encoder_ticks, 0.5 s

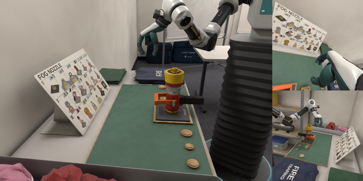R joints 44 10 77 -32 -112 66, 529 -410 294, -1 -1 -100, 4 -100 1, 47, tips 15 16 124, 24 78 126, 6 78 125, -10 41 66, -21 39 60. Torso joints 447. Base. Camera 1241 59 490, -72 -55 -42, -60 80 -2
2547,2161,2925,1679,778,2800,47,15,16,124,24,78,126,6,78,125,-10,41,66,-21,39,60,447,0,0,2048

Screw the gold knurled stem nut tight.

2546,2163,2925,1680,779,2800,47,15,16,124,23,78,126,6,78,125,-10,41,65,-22,39,60,447,0,0,2048
